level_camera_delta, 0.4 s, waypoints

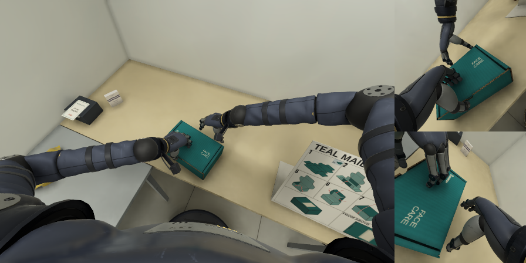R 65 642 388, 4 100 -3, -77 5 64, 96, tips 15 -12 123, 21 106 124, 4 106 125, -13 107 122, -28 103 103. L -64 625 292, 5 100 6, -65 8 -76, 58, tips 15 -10 124, 21 -83 125, 4 -83 125, -12 -83 122, -27 -85 109. Base. Head 7 58. Camera 720, 0 85 53, 100 0 0

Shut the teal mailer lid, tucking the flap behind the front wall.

R503493504t500500500i500500500m499500500l500501499 L499493499499500501499t500500500i500500500m501502500r500500500 B500500500
